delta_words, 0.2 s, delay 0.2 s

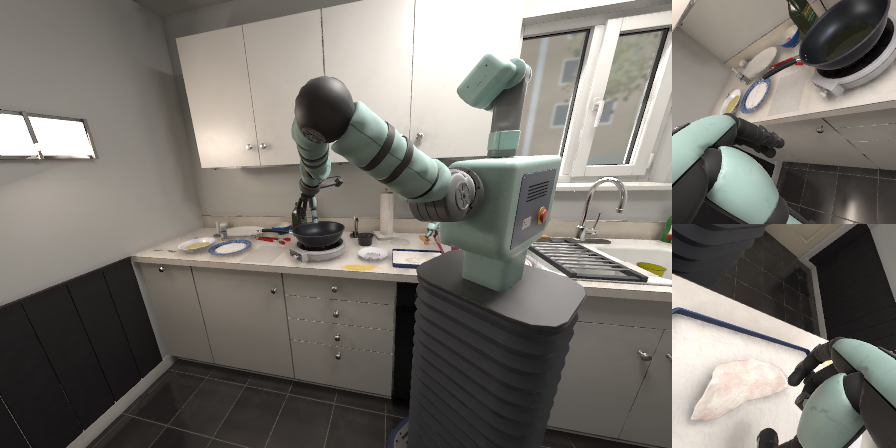R 464 420 1096, 0 98 20, -81 11 -57, 29, tips 13 11 91, 13 68 92, 5 37 62. L -102 195 743, 0 100 0, 57 0 -82, 81, tips 13 10 103, 18 -89 104, 3 -89 105. Base. Camera 527, -1 28 96, 100 5 0

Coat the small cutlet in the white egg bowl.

R left 1 down 13 near 6 tipaway 3 ccw 27 tipright 3t500499500i500500500m500500500 L right 0
